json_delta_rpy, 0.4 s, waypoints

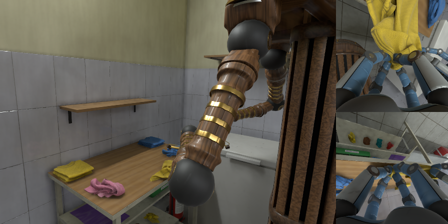R 420 -153 118, 37 39 -85, 30 81 50, 2, tips 0 -9 179, 15 0 179, 0 12 179, -15 0 179. L 399 -4 126, 27 -56 -78, 83 -27 48, 4, tips 0 12 177, 14 0 177, 0 -12 180, -14 -1 178. Base. Camera -88 898 592, 57 -80 -17, -81 -59 3

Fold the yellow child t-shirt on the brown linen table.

{"right": {"position": {"x": -10.5, "y": -1.2, "z": 4.2}, "rotation": {"roll": -0.1, "pitch": 0.3, "yaw": 0.1}, "grip": 0.00, "thumb": {"thumb_x": 0.0, "thumb_y": 26.1, "thumb_z": -18.4}, "index": {"index_x": -36.3, "index_y": -0.2, "index_z": -26.4}, "middle": {"middle_x": -0.3, "middle_y": -34.5, "middle_z": -25.9}, "ring": {"ring_x": 35.0, "ring_y": -0.7, "ring_z": -25.3}}, "left": {"position": {"x": -8.3, "y": 6.3, "z": 4.2}, "rotation": {"roll": 0.2, "pitch": 0.1, "yaw": -0.1}, "grip": 0.00, "thumb": {"thumb_x": 0.0, "thumb_y": -19.7, "thumb_z": -13.6}, "index": {"index_x": -31.7, "index_y": 0.9, "index_z": -23.9}, "middle": {"middle_x": -0.3, "middle_y": 36.5, "middle_z": -28.3}, "ring": {"ring_x": 32.2, "ring_y": 0.8, "ring_z": -24.2}}, "base": {"forward": -0.2, "left": 0.0, "turn_left": 0.0}}
